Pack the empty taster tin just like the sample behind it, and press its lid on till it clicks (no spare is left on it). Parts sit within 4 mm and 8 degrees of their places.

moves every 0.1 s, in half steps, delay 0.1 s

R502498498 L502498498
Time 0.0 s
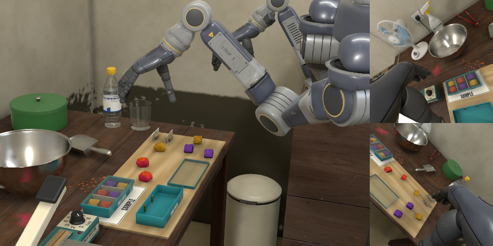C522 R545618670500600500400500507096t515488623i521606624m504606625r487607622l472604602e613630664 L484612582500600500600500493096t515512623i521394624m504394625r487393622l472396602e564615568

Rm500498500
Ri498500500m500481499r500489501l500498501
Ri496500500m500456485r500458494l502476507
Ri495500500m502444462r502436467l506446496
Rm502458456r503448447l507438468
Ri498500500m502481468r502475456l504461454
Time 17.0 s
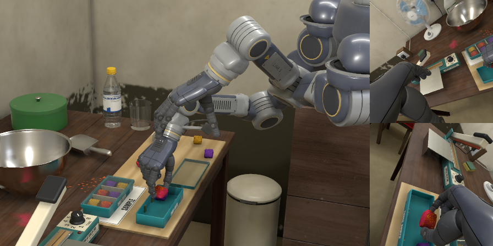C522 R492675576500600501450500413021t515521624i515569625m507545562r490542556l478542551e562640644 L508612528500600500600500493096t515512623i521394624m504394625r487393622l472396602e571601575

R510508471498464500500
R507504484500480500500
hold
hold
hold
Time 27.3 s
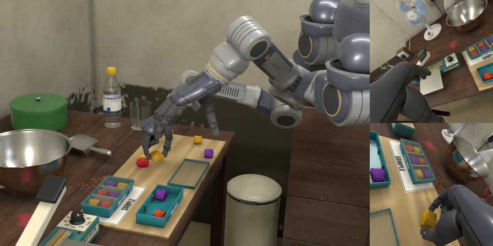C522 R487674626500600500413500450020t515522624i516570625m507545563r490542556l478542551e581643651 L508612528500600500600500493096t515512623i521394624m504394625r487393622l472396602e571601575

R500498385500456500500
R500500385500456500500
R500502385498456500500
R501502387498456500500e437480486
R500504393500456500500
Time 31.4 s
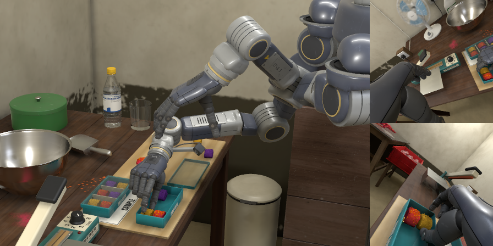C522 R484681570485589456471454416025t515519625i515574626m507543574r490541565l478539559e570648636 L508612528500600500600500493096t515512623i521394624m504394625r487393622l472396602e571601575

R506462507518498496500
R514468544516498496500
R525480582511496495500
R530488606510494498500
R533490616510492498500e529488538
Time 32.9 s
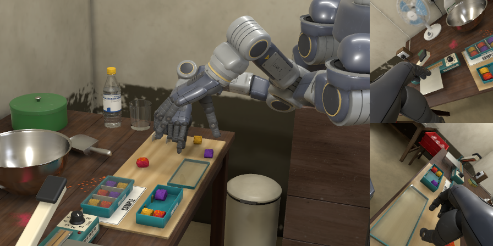C522 R507673649496599485482485403024t515519625i515574626m507543574r490540566l479539559e583632664 L508612528500600500600500493096t515512623i521394624m504394625r487393622l472396602e571600575

R535506615512492497500e493458532
R533508616514494497500e487456532
R531510610514494497500e482454527
R531512600512494497500e474456522
R524514579510494498500e473464515
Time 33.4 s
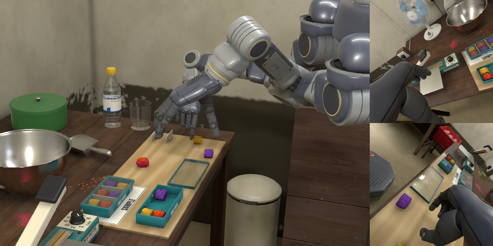C522 R516676681499600495488495401024t515519625i515574626m507543574r490540566l479539559e579620672 L508612528500600500600500493096t515512623i521394624m504394625r487393622l472396602e571600575

R517514556508496498500
R511508528
hold
hold
hold
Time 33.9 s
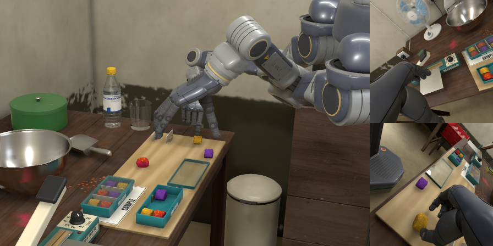C522 R519678692500600499490499400024t515519625i515574626m507543574r490540566l479539559e576617673 L508612528500600500600500493096t515512623i521394624m504394625r487393622l472396602e571601575

R502498498
hold
R502508498t500495500i500505500
R502526498500498500500
R502536498
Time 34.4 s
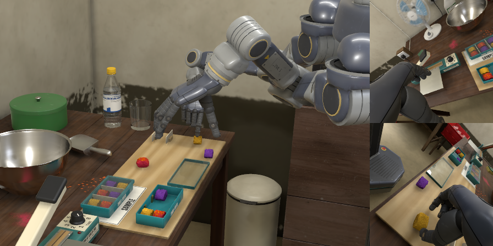C522 R519681692500600499491499400029t515516625i515577626m507544574r490540566l479539559e575617672 L508612528500600500600500493096t515512623i521394624m504394625r487393622l472396602e571601575

R501532496
R503522497
R502512498
R502504498502498502500
hold
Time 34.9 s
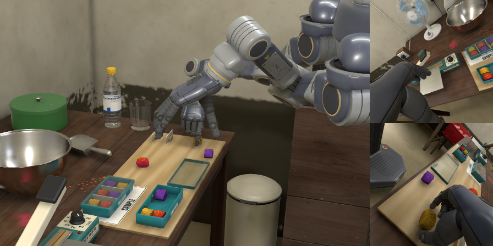C522 R519687692500600500492500400032t515515625i515579626m507544574r490540566l479539559e572619671 L508612528500600500600500493096t515512623i521394624m504394625r487393622l472396602e571601575

R503498497500500500500
hold
R502496498
Rt500507500i500494500
hold
Ri500494500
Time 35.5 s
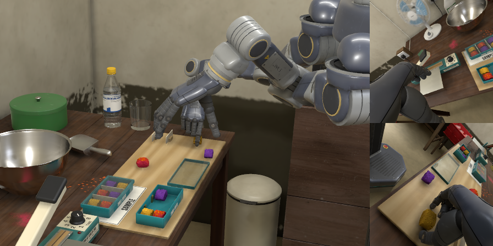C522 R519687692500600500492500400027t515518625i515576626m507544574r490540566l479539559e572619671 L508612528500600500600500493096t515512623i521394624m504394625r487393622l472396602e571601575

Rt500505500i500494500
Rt500501500i500498500
Rt500504499i500495499m500500499
Rt500508498i501491498m500500497r500500497l500500498
Rt500512497i501488497
R502492498t501511498m500500497r500500497l501500497
R502484498t501512498i501488498m500500497r500500497
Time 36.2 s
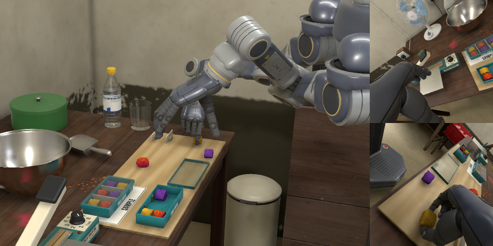C522 R519687692500600500492500400020t515523624i515570625m507544572r490540563l479539558e572618671 L508612528500600500600500493096t515512623i521394624m504394625r487393622l472396602e571601575

R503474497m500500497l501501498
R503464497m500500497r500500497l500500498
R497462476500502500500i502488497m500500497l500500498
R489466435500504500500m500500497r500501497l500500498e538524497
R483474401500504500500e544538488
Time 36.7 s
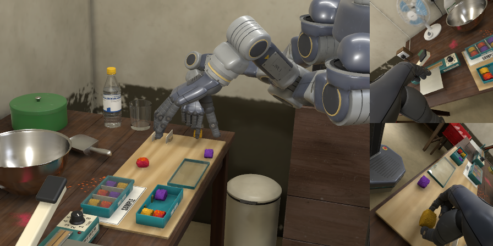C522 R518679688500600500491500400020t515522624i515570626m507544567r490540560l479540554e579621672 L508612528500600500600500493096t515512623i521394624m504394625r487393622l472396602e571601575

R482480387500506500500m500500497r500501498l500501498e534542480
R481486381500506500500e523542474
R479490380498506500500m500501498r500501498l500501498e512540473
R479492382498508500500e503536470
R479492382498508500500e499534469
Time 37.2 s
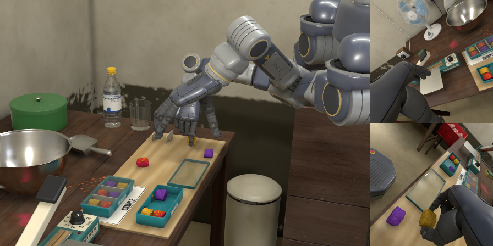C522 R512675657500600500485500401020t515522624i516570625m507544563r490541557l478541552e585632665 L508612528500600500600500493096t515512623i521394624m504394625r487393622l472396602e571601575

R479494382500506500500r499502499l500501499e491530471
R481496381500506500500e487526472
R479498380498506502500e483524471
R479500380498506502500e477520470
R481500381500508500500e471518472
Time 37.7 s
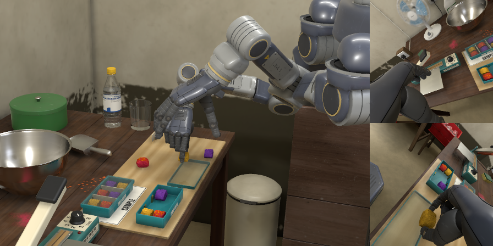C522 R505674625500600500479500402020t515522624i516570625m507545563r489543556l478542551e581639657 L508612528500600500600500493096t515512623i521394624m504394625r487393622l472396602e571601575

R481500383500508500500e467514471
R480504386500506500500e463512472
R481506391498506502500e462508470
R485508407498506502500e467506473
R490508428500506502500
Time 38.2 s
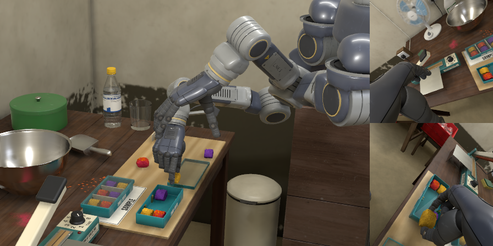C522 R499676594500600500473500404020t515522624i516570625m507545563r489543556l478542551e571641649 L508612528500600500600500493096t515512623i521394624m504394625r487393622l472396602e571601575

R494506454
R499502480
R501500496498500500500
hold
hold
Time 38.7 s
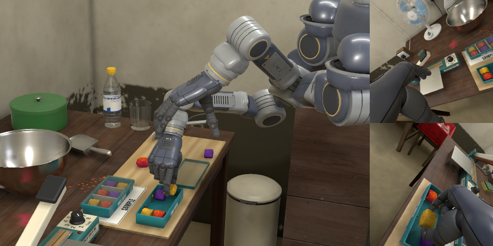C522 R498677586500600500471500404020t515522624i516570625m507545563r489543556l478542551e569642647 L508612528500600500600500493096t515512623i521394624m504394625r487393622l472396602e571601575

hold
hold
R502500500
hold
Rt502512498
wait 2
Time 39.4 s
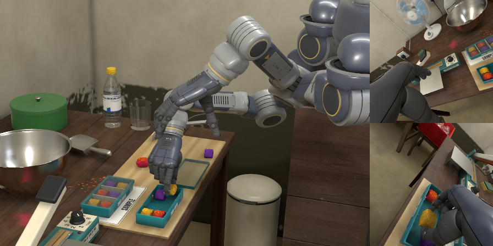C522 R498677587500600500471499404020t516522625i516570625m507545563r489543556l478542551e569642647 L508612528500600500600500493096t515512623i521394624m504394625r487393622l472396602e571601575

R502514500502502500500
R502530500502504500500
R502534500
R502528500
R502520500
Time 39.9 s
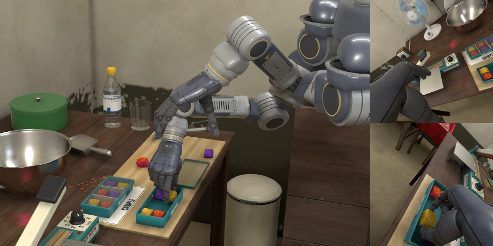C522 R498684587500600500469500405020t516522625i516570625m507545563r489543556l478542551e571644645 L508612528500600500600500493096t515512623i521394624m504394625r487393622l472396602e571601575

R502512498
R502504498
R502500498
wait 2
Rt500506499i500495499
Rt499500500i500499500
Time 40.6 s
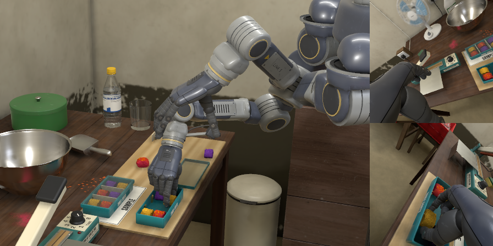C522 R498686587500600500469500405020t516522625i515570625m507545563r489543556l478542551e572645645 L508612528500600500600500493096t515512623i521394624m504394625r487393622l472396602e571601575

Rt500498500i500501500
Rt500497500i500503500
hold
hold
Rm500499504r500499502l500499501
Rm500498507r500498506l501498505
